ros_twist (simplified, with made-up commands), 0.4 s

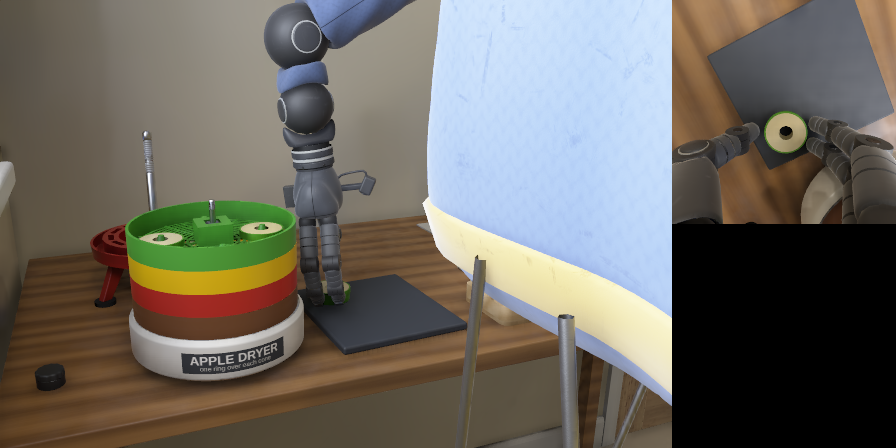R 673 -26 38, -7 -10 -99, -83 55 0, 63, tips 0 -44 177, 15 42 178, -15 42 178. Base. Camera -141 389 400, 85 -44 -28, -46 -89 0

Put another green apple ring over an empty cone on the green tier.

twist: {linear: {x: 0.000, y: 0.000, z: 0.000}, angular: {x: 0.00, y: 0.00, z: 0.00}}
gripper: {position: 0.053}
thumb: {thumb_x: 0.000, thumb_y: 0.016, thumb_z: 0.000}
index: {index_x: 0.000, index_y: -0.014, index_z: 0.000}
middle: {middle_x: 0.000, middle_y: -0.014, middle_z: 0.000}
cmd_vel: {linear: {x: 0.000, y: 0.000}, angular: {z: 0.000}}
